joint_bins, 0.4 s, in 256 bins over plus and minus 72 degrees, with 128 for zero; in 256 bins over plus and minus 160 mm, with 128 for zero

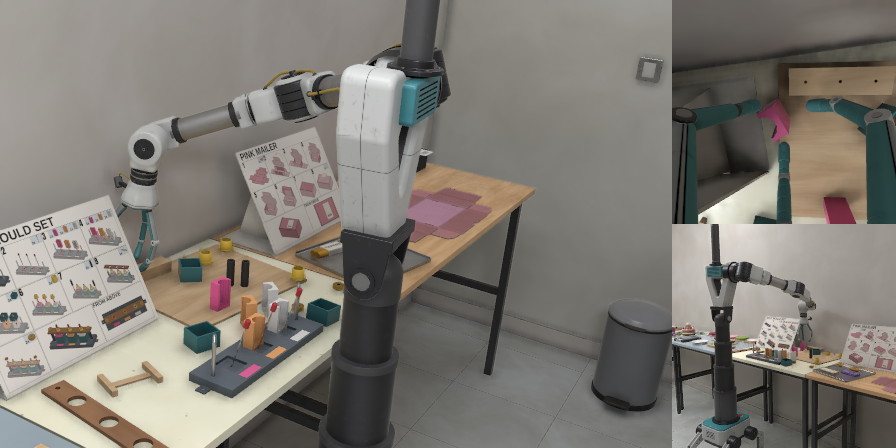R joints 70 34 -94 52 -94 60 -26, 679 -252 893, 13 4 -99, -70 -70 -12, 62, tips 0 -38 199, 32 19 199, -33 19 200. Torso joints 543. Base. Camera -387 1265 1705, 32 -88 -35, -92 -38 9

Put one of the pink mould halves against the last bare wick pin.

125 126 128 124 128 126 126 92 128 128 128 128 128 128 128 128 128 128 128 128 128
